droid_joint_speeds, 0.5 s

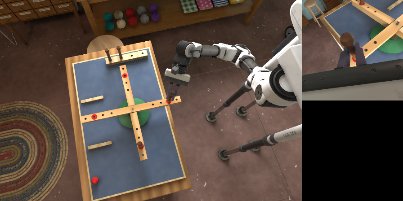R joints 108 53 -75 127 -74 81 -47, 598 -124 137, 44 71 -55, 87 -49 6, 13. Torso joints 637. Base. Camera 756 177 1062, -7 -31 -95, -97 22 0

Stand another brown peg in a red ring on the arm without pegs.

[0.06, -0.06, -0.07, 0.00, -0.05, -0.01, -0.08, 1.00, 0.000, 0.000, 0.000, 0.000]
